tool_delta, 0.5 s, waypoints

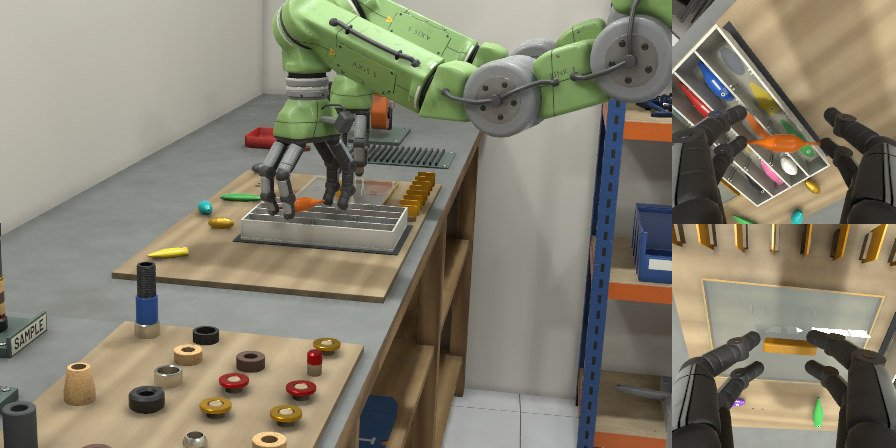R 34 394 1828, 0 100 0, -10 0 -100, 47, tips 18 -31 146, 18 31 147, -18 31 147, -18 -31 147. L -28 391 1542, 4 100 -5, -77 0 -64, 79, tips 18 49 147, 18 -46 147, -18 -49 147, -18 49 147. Base. Camera 1262, 1 26 96, 100 -3 0

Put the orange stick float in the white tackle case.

R500500500500500500501t500501500i500500500m500500500r500500500 L492477501495500591499t500500500i500500500m500503500r500497500 B500500500
